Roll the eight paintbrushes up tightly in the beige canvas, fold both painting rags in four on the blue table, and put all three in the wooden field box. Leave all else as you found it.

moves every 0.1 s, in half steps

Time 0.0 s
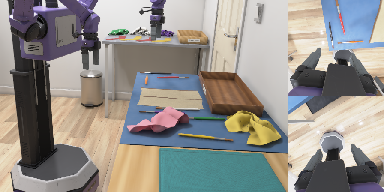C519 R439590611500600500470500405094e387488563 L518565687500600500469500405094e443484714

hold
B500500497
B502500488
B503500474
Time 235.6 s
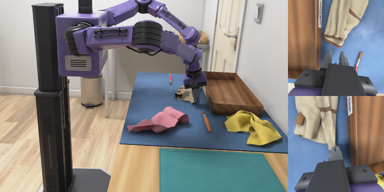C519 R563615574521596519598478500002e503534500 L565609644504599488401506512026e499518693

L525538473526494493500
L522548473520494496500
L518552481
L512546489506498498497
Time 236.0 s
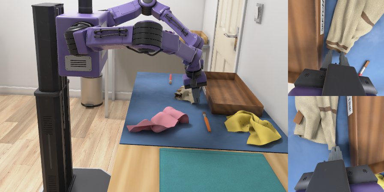C519 R563615574521596519598478500002e503534500 L569616640506600499401506509026e505519682

L506530495
hold
hold
hold
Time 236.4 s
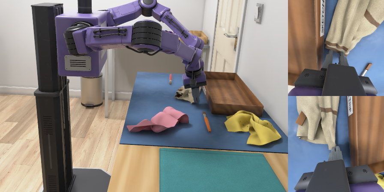C519 R562615574521596519598478500002e503534500 L570617639507600500401507509023e506521680

hold
hold
hold
hold
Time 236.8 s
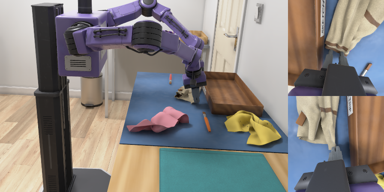C519 R562615574521596519598478500002e503534500 L570617639507600500401507509023e506521680

hold
hold
L498512501500500500495
hold
hold
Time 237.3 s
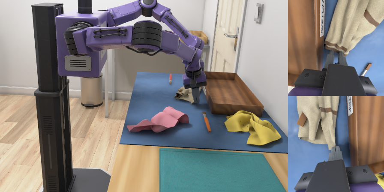C519 R562615574521596519598478500002e503534500 L569618639507600499401507509018e506521680

L500512503
L498512501500500500495
hold
L498512501502500499497
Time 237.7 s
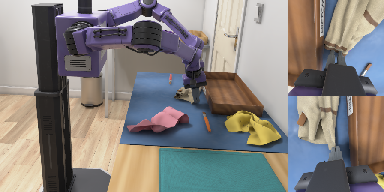C519 R562615574521596519598478500002e503534500 L569618639507600499401507509013e506521680

hold
L498510501502500499497
hold
L500510503501500502505
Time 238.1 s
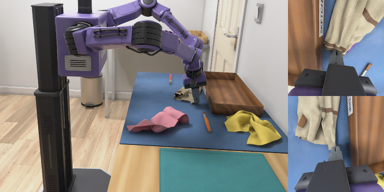C519 R562615574521596519598478500002e503534500 L569618639507600500401507509003e506520680

hold
L498510501500500500497
L496512501500500500497
hold
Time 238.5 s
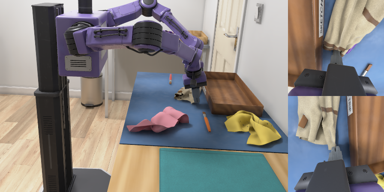C519 R563615574521596519598478500002e503534500 L569618639507600500401507509000e506520680

hold
hold
L498506501
hold
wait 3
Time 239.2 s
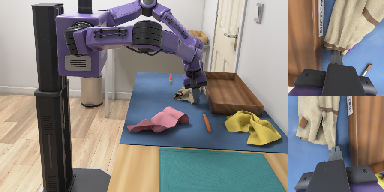C519 R563615574521596519598478500002e503534500 L569618639507600500401507509000e506520680

hold
hold
hold
hold
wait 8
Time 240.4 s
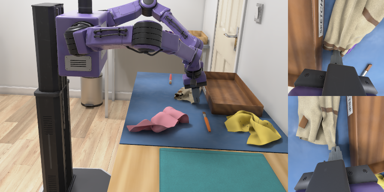C519 R563615574521596519598478500002e503534500 L569618639507600500401507509000e506520680

hold
hold
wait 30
L498496504500504503500
L495484507500508503506
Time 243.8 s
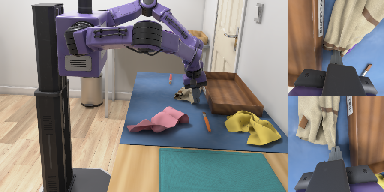C519 R563615574521596519598478500002e503534500 L569618639507600500401507510000e506520680

L489470512501516504500
L482458513501520504513
L473460515501524504500
L468472515501526504513
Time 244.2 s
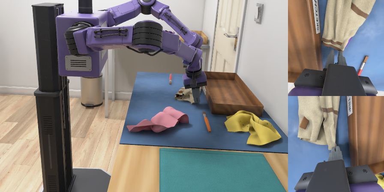C519 R563615574521596519598478500002e503534500 L566613641505600500402505520015e503517683

L465490515501526504500
L464506513501526504500
L467520510502526506500
L471532509502524506500e500518518
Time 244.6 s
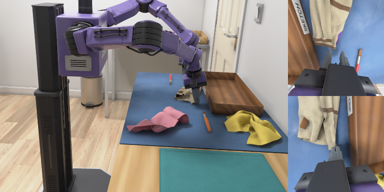C519 R563615574521596519598478500002e503534500 L561612644502600500406502535028e501516688

L481536506501520504500
L491534502500514503500
L505522496500510503500
L518510490
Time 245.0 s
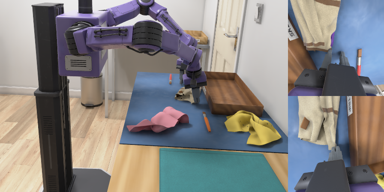C519 R563615574521596519598478500002e503534500 L558618644500600500410500544028e502520689

L525504483
L524500479
L512502474
L497500469
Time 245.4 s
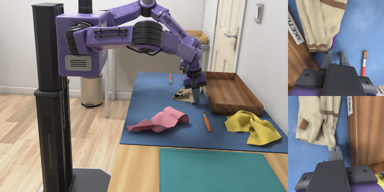C519 R563615574521596519598478500002e503534500 L562618642499600500411499545028e504522685

L487500464
L481500463
L486500472
hold
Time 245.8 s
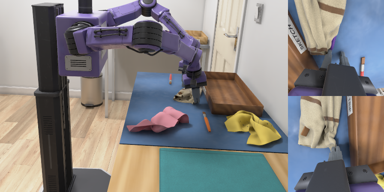C519 R563615574521596519598478500002e503534500 L560618635500600500411499545028e505521682

hold
hold
hold
hold
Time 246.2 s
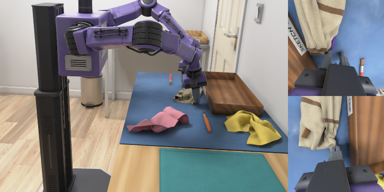C519 R563615574521596519598478500002e503534500 L560618635500600500411500545028e505520682

hold
hold
L509500498
L517500496
